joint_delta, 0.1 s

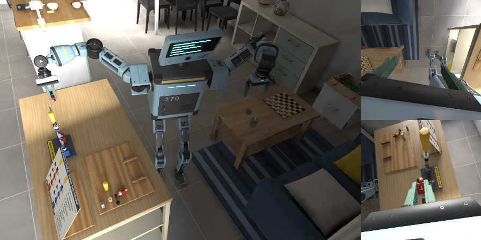R joints 74 141 -81 73 -31 83 -85, 28 -749 378, 52 14 -84, 25 -97 0, 17. L joints 14 132 24 105 137 -97 28, 334 367 513, 0 0 -100, 0 -100 0, 110. Torso joints 488. Base. Camera 1307 -389 1403, -67 23 -71, 25 97 8

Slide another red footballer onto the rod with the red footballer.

R492472507466501507499483 L498502501499501501500500 B500500500
